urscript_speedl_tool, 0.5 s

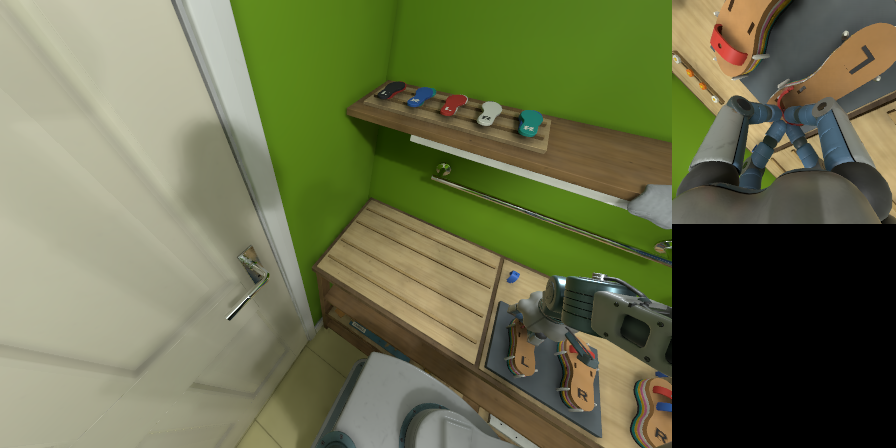R 541 646 183, 38 92 9, -77 26 58, 12, tips 0 -17 154, 14 0 154, 0 15 154, -8 0 151. Base. Camera 1496, 0 77 64, 100 0 0

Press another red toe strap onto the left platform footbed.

speedl(in_tool([0.000, -0.003, -0.010, -0.07, 0.09, 0.00]), a=5)
rq_move(255)
set_thumb([0.000, 0.000, 0.000])
set_index([0.000, 0.000, 0.000])
set_middle([0.000, 0.000, 0.000])
set_ring([0.000, 0.000, 0.000])
set_base([0.000, 0.000, 0.000])
